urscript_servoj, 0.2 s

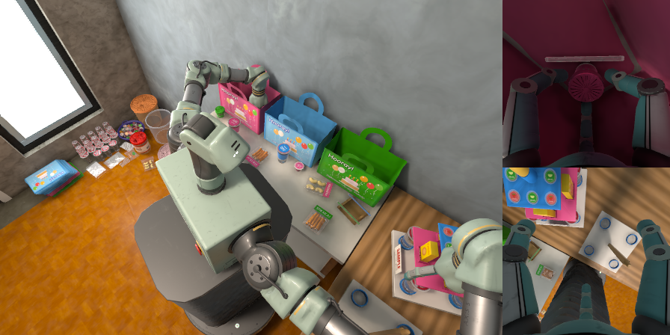R joints 129 80 -93 117 -146 149 -41, 369 -471 376, 24 -18 -95, -95 -26 -19, 142, tips 0 -82 147, 71 41 147, -71 41 147. L joints 84 62 -103 78 -113 84 -5, 500 480 50, 0 0 -100, 100 5 0, 59, tips 0 38 147, 32 -19 146, -33 -18 147. Torso joints 321. Base. Camera -82 -332 1033, 31 47 -82, 83 -56 0
servoj([2.2559, 1.4011, -1.6267, 2.0460, -2.5477, 2.5985, -0.7081]) # right
rq_move(0) # right
set_thumb([0.000, -0.082, 0.147]) # right
set_index([0.071, 0.041, 0.147]) # right
set_middle([-0.071, 0.041, 0.147]) # right
servoj([1.4632, 1.0818, -1.8007, 1.3644, -1.9787, 1.4697, -0.0906]) # left
rq_move(148) # left
set_thumb([0.000, 0.038, 0.147]) # left
set_index([0.032, -0.019, 0.146]) # left
set_middle([-0.033, -0.018, 0.147]) # left
set_torso([0.321])
set_base([0.000, 0.000, 0.0000])

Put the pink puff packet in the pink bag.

servoj([1.4860, 1.0897, -1.8031, 1.3757, -1.9835, 1.4938, -0.0980]) # left
rq_move(144) # left
set_thumb([0.000, 0.039, 0.147]) # left
set_index([0.034, -0.019, 0.146]) # left
set_middle([-0.033, -0.019, 0.147]) # left
set_base([0.000, 0.000, 0.0004])
